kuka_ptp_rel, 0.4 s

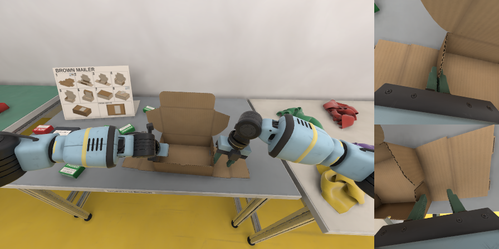R joints 96 40 -78 103 82 -80 66, 492 -144 47, -2 24 -97, -11 -97 -23, 50. L joints 107 34 -103 106 44 -66 80, 567 123 21, 53 -6 -84, -11 -99 0, 3. Torso joints 407. Base. Head 0 42. Camera 196 0 520, 74 0 -67, 0 -100 0

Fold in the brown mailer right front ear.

R: PTP_REL {A1 2.33, A2 -6.95, A3 -2.63, A4 -0.95, A5 0.99, A6 -3.72, A7 6.47}
R: GRIP(50.4)
L: PTP_REL {A1 0.07, A2 0.01, A3 0.04, A4 0.06, A5 0.04, A6 -0.06, A7 -0.01}
L: GRIP(1.3)
